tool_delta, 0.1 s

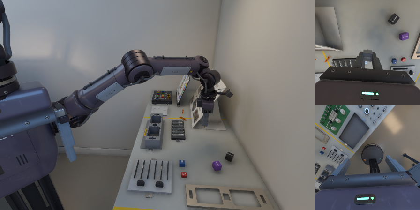R -192 181 162, 0 100 0, -74 0 -67, 110. L 220 400 651, 0 100 1, -23 1 -97, 26. Base. Camera 536, -1 43 90, 100 2 0

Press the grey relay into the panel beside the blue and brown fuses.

R500499500500500500500 L498496452499499493475 B500500500
